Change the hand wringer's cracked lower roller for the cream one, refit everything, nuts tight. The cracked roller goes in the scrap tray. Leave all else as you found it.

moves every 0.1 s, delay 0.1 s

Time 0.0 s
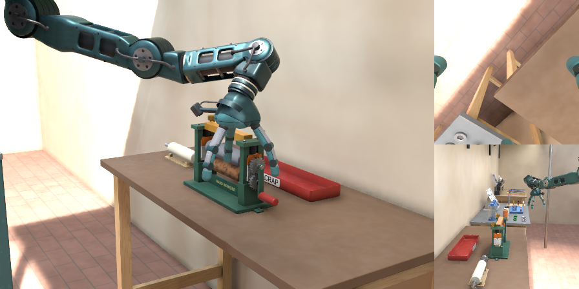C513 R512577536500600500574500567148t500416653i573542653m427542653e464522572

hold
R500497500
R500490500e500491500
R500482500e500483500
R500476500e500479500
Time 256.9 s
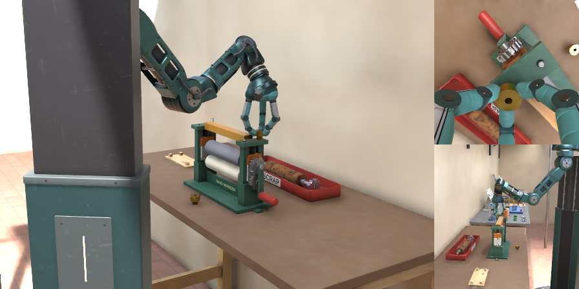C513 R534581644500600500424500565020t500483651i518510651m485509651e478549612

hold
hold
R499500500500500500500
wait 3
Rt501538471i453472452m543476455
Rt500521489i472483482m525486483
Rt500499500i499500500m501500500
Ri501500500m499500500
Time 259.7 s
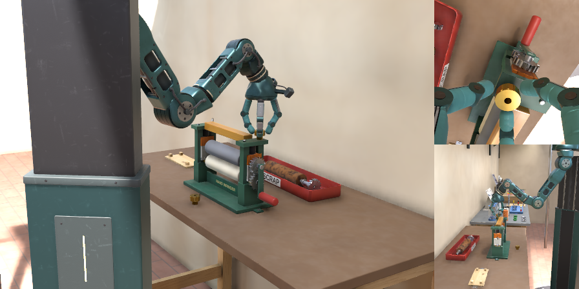C513 R533580645500600500409500459037t500474652i523513652m477513652e475557601

hold
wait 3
R499500499
hold
R500500500
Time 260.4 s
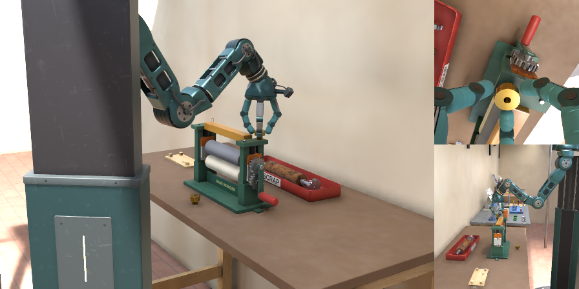C513 R533580644500600500408500460037t500474652i523513652m477513652e474557601

hold
Rt500502500i498499500m502499500
Rt500504500i496498500m503498500
hold
Rt500504500i496498500m504498500
Rt500504500i496498500m503498500
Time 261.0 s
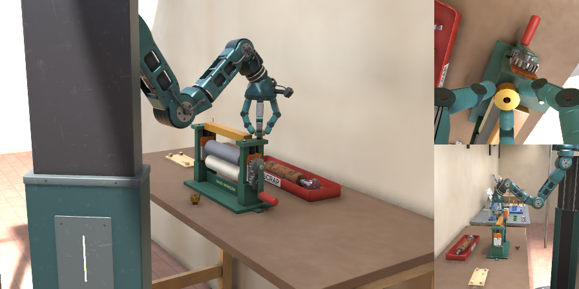C513 R533580644500600500408500460031t500477652i521512652m479512652e474557601

Ri500500501m503498500
Rt500499500i501500500m504498500
Rt500499500i499499499m499500500
Rt500519491i474485485m522487487
Rt500532481i461477469m536479470
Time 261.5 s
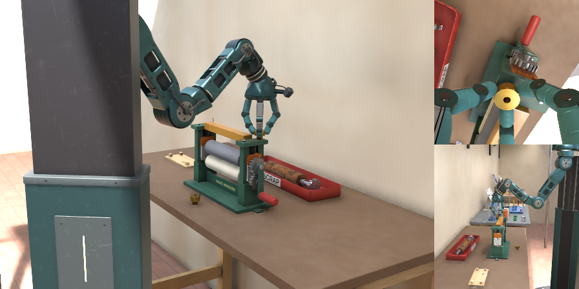C513 R533580644500600500408500460027t500478652i520511653m482510652e474557601

Rt500529483i465480473m533481474
Rt500532480i462478468m537479469
Rt500531480
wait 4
R500498501
hold
Rt500533479i460477465m538478466
Rt500536474i457475458m542476459
Rt500539470i454474451m544474453
Rt500541468i453473448m545474450
R500498501500505500500
R500498501500514500500
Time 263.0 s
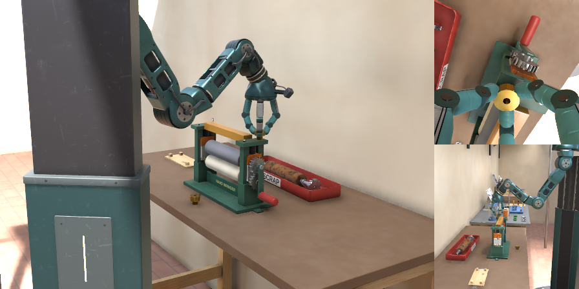C513 R533580644500600500408500460021t500482651i517510651m484509651e474557601

R500498501500520500500
R501498500500522499500
R502498500500519499500i454474450m543475452
R501500500500500500500
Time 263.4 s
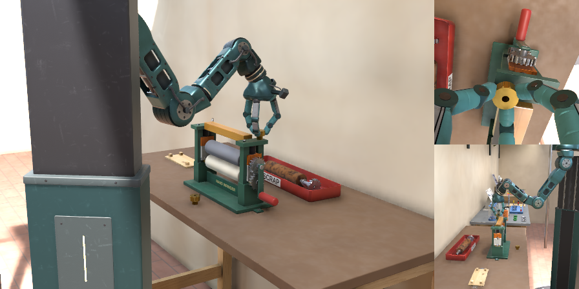C513 R532580645500600500402500482020t500479651i516509651m486508650e474557603

Rt500544467m542476454
hold
hold
hold
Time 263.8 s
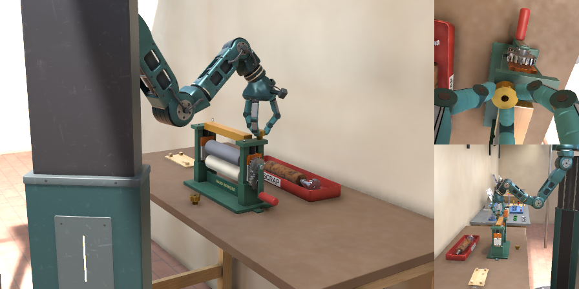C513 R532580645500600500402500481020t500478652i516509651m487508650e474557603

Rt500541470i457475455m539476459
Rt500508494i484491488m511493489
Rt500480499i512507497m488507497
Rt500475498
Rt500472498i512507496m488507496
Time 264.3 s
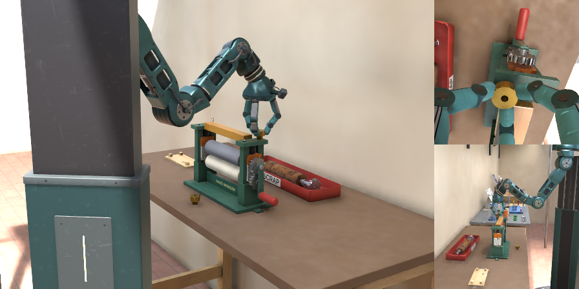C513 R532581645500600499402500482023t500476650i517510650m486508648e474557603

Rt500496501i513507501m486508501
Rt500511502i504502503m494504504
Rt500516503i500500505m498501506
Rt500511502i496498504
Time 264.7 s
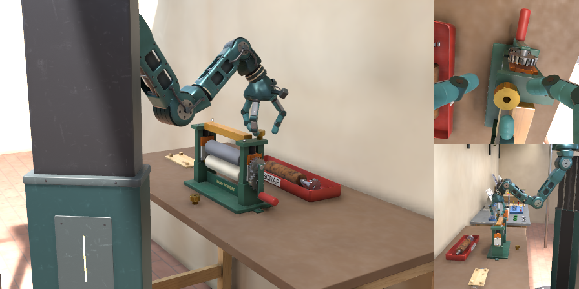C513 R533580645500600500402500482058t500458651i531518648m471517648e474557603

Rt500505501
Rm502499501
hold
hold
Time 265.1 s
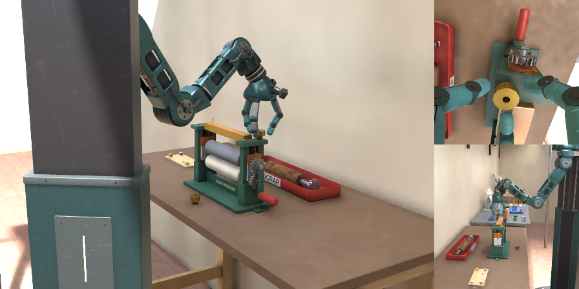C513 R533580645500600500402500482046t500469653i527516652m473516652e474557603

hold
hold
R500501500
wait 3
R499489499t500501500i499499500m501499500
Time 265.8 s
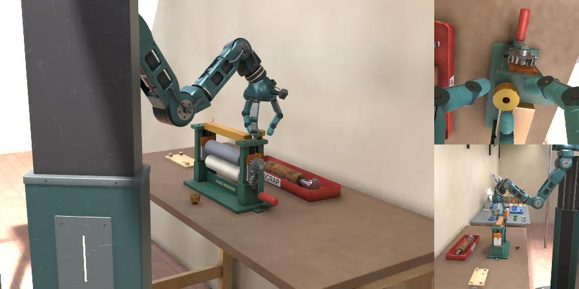C513 R533581645500600500402500482046t500469653i527516652m473516652e474557603

R498479499
R490479500500501500500
R479486499
R464495498500502500500
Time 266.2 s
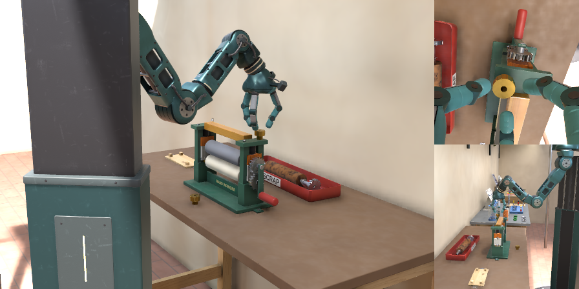C513 R531574644500600500401500483044t500470653i526515652m474515652e475555605

R453504498500503500500
R451515499500504500500
R454524500499504500500
R460532501499504500500
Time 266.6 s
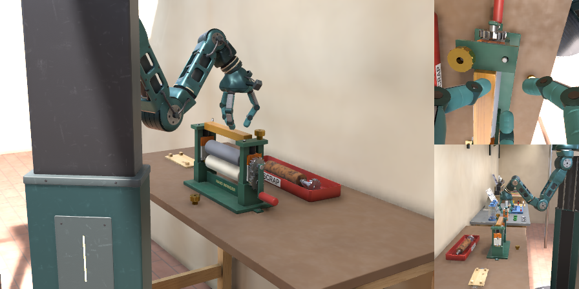C513 R513576644501600500401501487043t500470653i526515652m474515652e464561602

R466539501500505500500
R472544502500506501500
R476547504500507501500
R479548505501509500500
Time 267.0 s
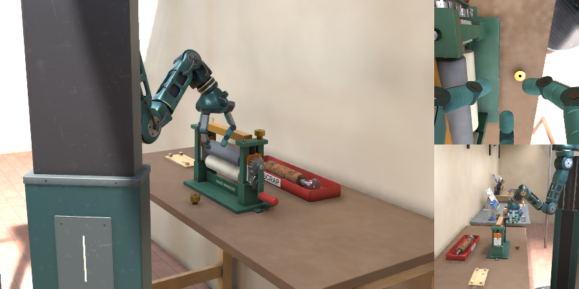C513 R498592644501600499400501495043t500470653i526515652m474515652e452567594

R480548505501511500500
R481547506500514501500
R482545507500516501500
R487537505501514500500
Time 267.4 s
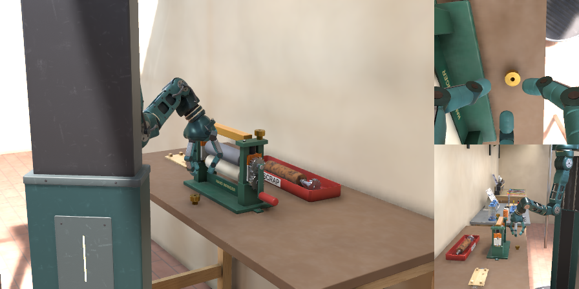C513 R489613646500600499401500511043t500470653i526515652m474515652e447568589

R493527503501510500500
R498514501501506500500
hold
R500499500500500500500
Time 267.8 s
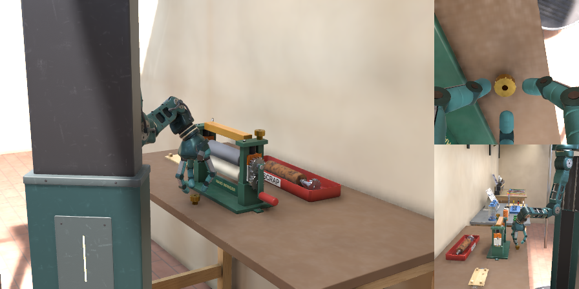C513 R485625648500600500404500527043t500470653i526515652m474515652e446568590

hold
R500501500
R501507501
R501514501
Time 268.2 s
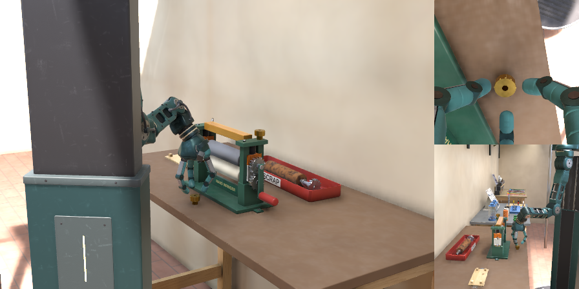C513 R485626648500600500404500527043t500470653i526515652m474515652e446568590

R501515501
R501513500
R500508500
hold
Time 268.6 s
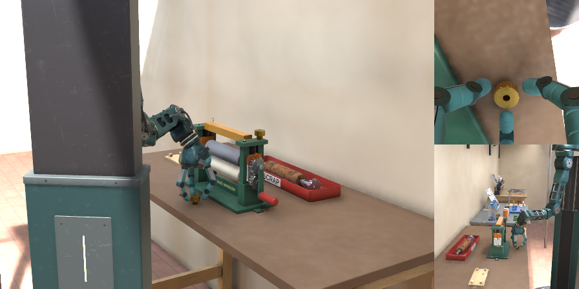C513 R485632648500600500404500527043t500470653i526515652m474515652e446568591

hold
hold
Rt500505500i496498500m504498500
hold
Rt500505500i496498500
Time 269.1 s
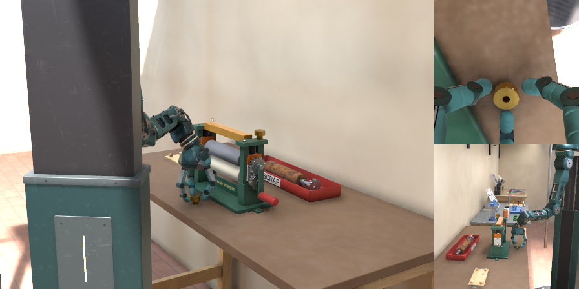C513 R485632648500600500404500527040t500472653i525514652m475514652e446568591

Rt500505500i496498500m504498500
Rt500505500i496498500m504498500
Rt500505500i496498500m504498500
Rt500503500i496498500m504498500
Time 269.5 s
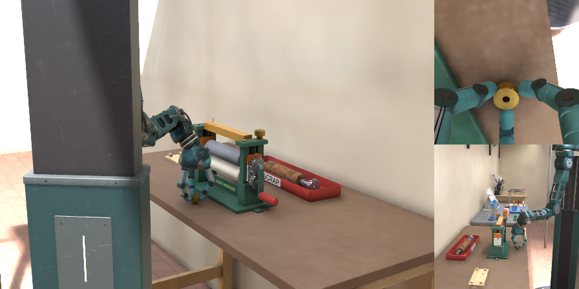C513 R485632648500600500404500527029t500478653i520512652m480512652e446568591

Rt500499500i496498500m504498500
Rt500502499i499499499m501499499
Rt500508497i492495496m508495496
Rt500515494i485491492m515491492
Rt500518492i480488489m519489489
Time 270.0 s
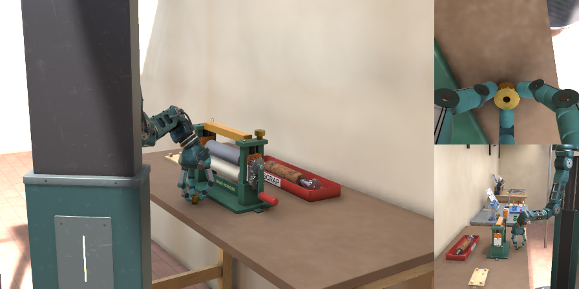C513 R485632648500600500404500527025t500479653i519511652m482511652e446568591

hold
Rt500516492
hold
hold
R500495500
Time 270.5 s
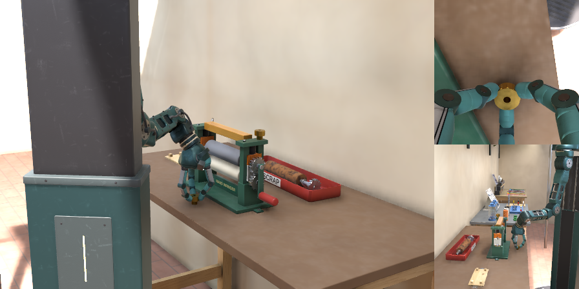C513 R485632648500600500404500527023t500481652i518510652m483510651e446568591

R500488501500499500500
R500475505500494500500
R499463511499488500500
R498457519499482500500
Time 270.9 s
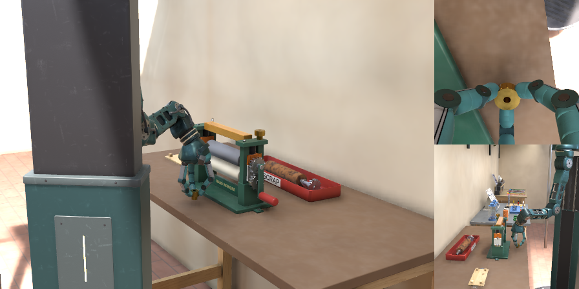C513 R485626649500600500403500524023t500481652i518510652m483510651e446568591

R498456525500479500500
R499455525500478500500
R500454523500478500500
R501454521500478500500
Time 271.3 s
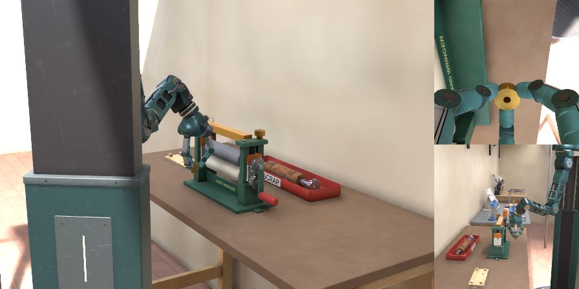C513 R485607659500600500400500494023t500481652i518510652m483510651e448566597

R502454521500479500500
R505455523500479500500
R508458527500479501500
R511465534500480501500
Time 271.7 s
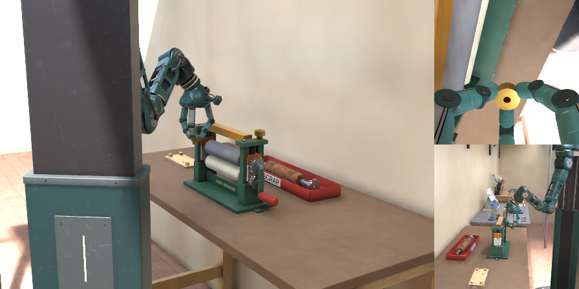C513 R486587668501600500407501463023t500481652i518510652m483510651e451562607

R514471539500481500500
R516478543500483500500
R517485544500484500500
R516492543501485500500
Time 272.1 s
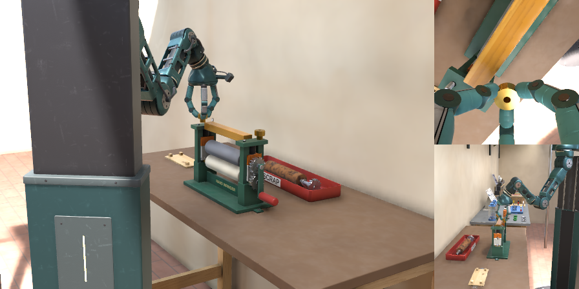C513 R491574685500600499422499438023t500481652i518510652m483510651e458552622

R515498539501486501500i481488489
R510505527501489501500
R505509514501493500500
R501508504
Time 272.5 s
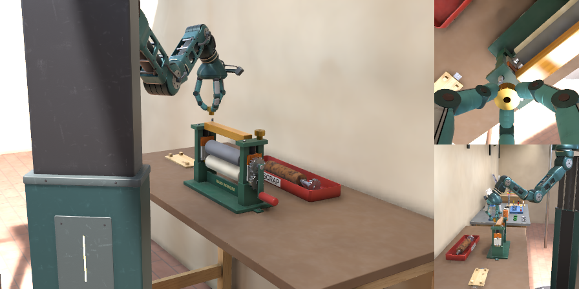C513 R498573701499600499436498423023t500481652i518510652m483510651e464541632

Ri481488489
Ri481488488
R500500500501500500500i481488488m517489490
Ri481488489
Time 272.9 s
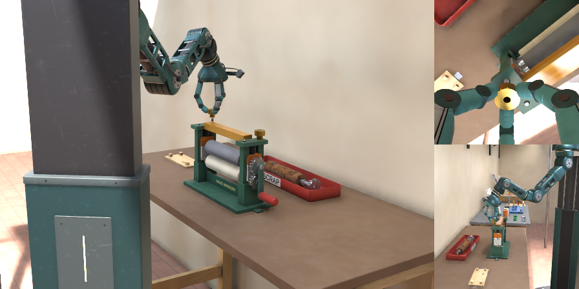C513 R498575702500600499438499421023t500481652i518510652m483510651e464541632

Ri482488489
R500500500i482488489m517489490
R501502501i482488489m517489490
R501504501i482488489m517489490
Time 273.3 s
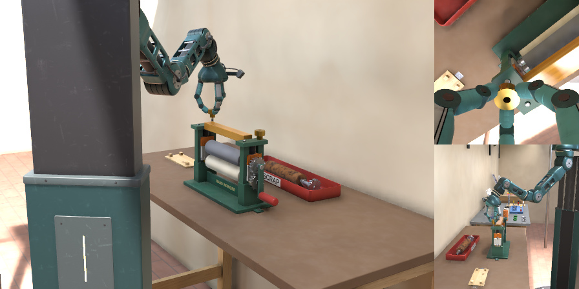C513 R498575702499600500438500421023t500481652i517510652m483510651e464541631

R500507500i482488489m517489490
R500508500i482488489m517489490
R500509500500502500500i482488489
R500505500500513500500i482487489
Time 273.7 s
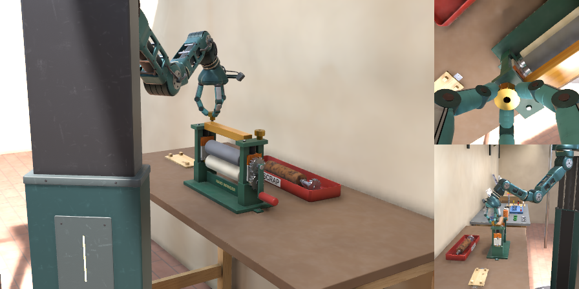C513 R498578702499600500438500421023t500481652i517510652m483510651e464542631

R500501500500525499500i482487489
R500500501500531499500i481487489m517489490
R501500501500532500500i482487489m517489490
R500500501500532500500i482487489m517489490
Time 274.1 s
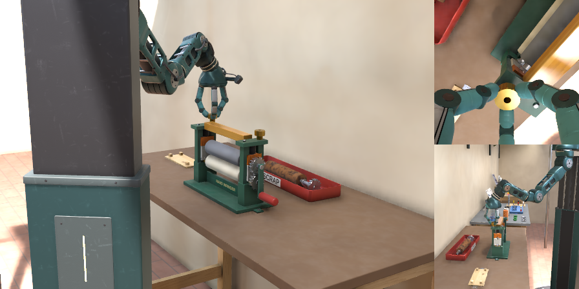C513 R498579702500600500417500444023t500481652i518510652m483510651e462540633

R500500501499532500500i481487489m517489490
R500500501499532500500i481487489
R500500501500530500500i481487489
R500500501500519500500i481487489
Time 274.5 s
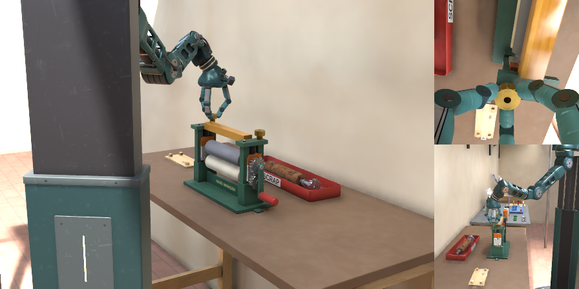C513 R498579702500600500401500489023t500481652i518510652m483510651e461533639

Ri481487489
Ri481487489
Ri481487488
Rt500512494i486490492m513492493
Rt500504498i495496498m505497498
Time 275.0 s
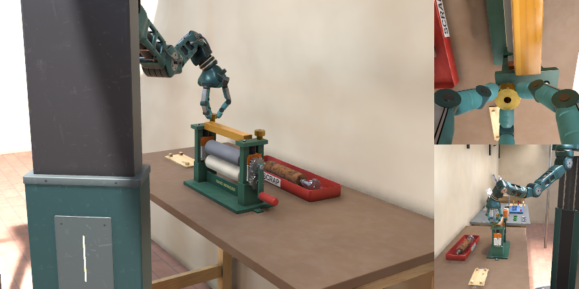C513 R498579702500600500400500505024t500480652i518511652m483510652e461530641

Rt500499500i501500500m499500500
Rt500499500m499501500
Rt500498500i501501500m498501500
R500501500t500498500i501501500m498501500
Rt500493500i504503500m495503500
Rt500488500i510506499m490506500
Rt500484500i514508500m486508501
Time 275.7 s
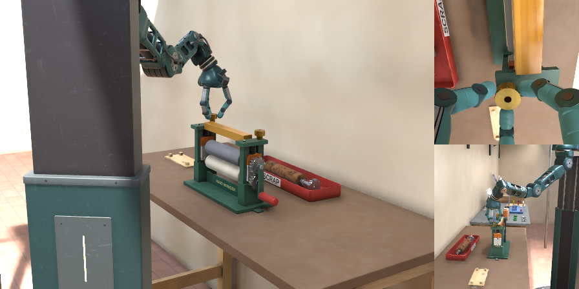C513 R498579703500600500400500505033t500475652i522513652m479512652e461530641

Rt500482500i516509500m483510501
Rt500486500i512507500
hold
hold
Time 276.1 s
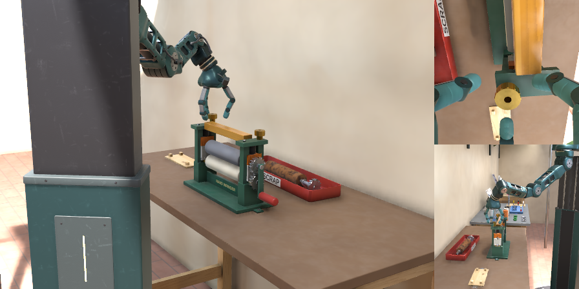C513 R498579702500600500400500505071t500456652i538522652m462522653e461530641

hold
R500500499
R502500495
R505500490
R506500487
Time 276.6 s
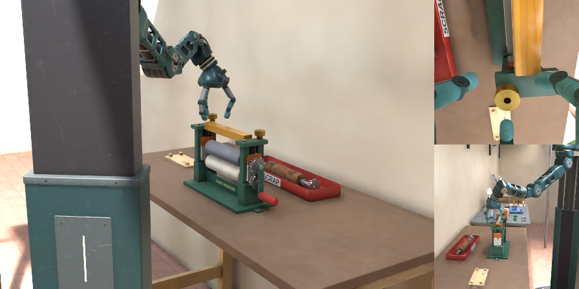C513 R499579702500600500400500505075t500454652i540523652m460523653e461531640

R507499488
R509500490
R512500492
R513500494
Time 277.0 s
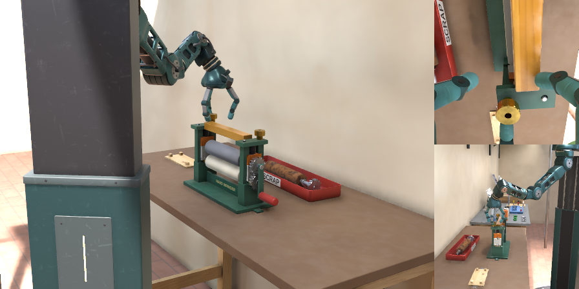C513 R502579697500600500400500505076t500454652i540523652m459523653e463535637

R511500495
R509500493m505497499
R508500491m507496499
R506500489m509495499
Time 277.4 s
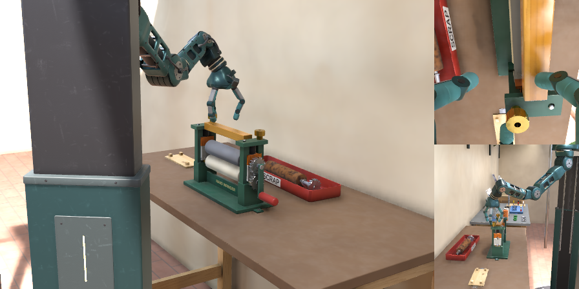C513 R506579695500600500400500505080t500454652i540523652m454527653e465536636

R503500488m511494499
R499500487m512493498
R495500487m511494498
R491500489m507496499
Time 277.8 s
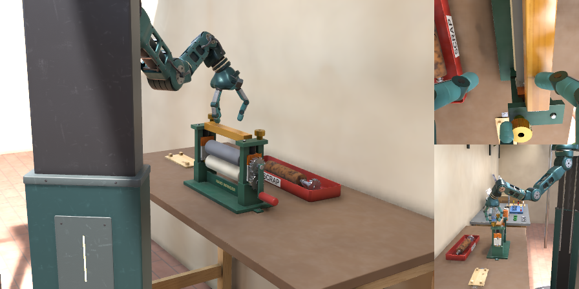C513 R509579691500600500400500506076t500454652i540523652m460523652e466539633

R489501492
R489501496m499500501
R490501499m497502501
R491501501m495503502
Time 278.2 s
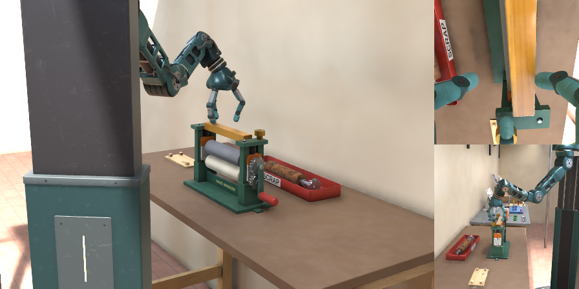C513 R505579687500600500400500506070t500454652i540523652m468519651e464542630

R490501503m493504502
R490501506m491505502
R491502509m489506502
R493502512m488507502
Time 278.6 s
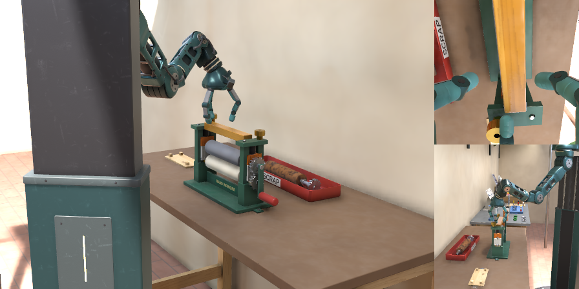C513 R502579687500600500400500505069t500454652i540523652m468518651e462543631

R497502514m486508502
R502501515m485508501
R505501514m488507500
R508500512
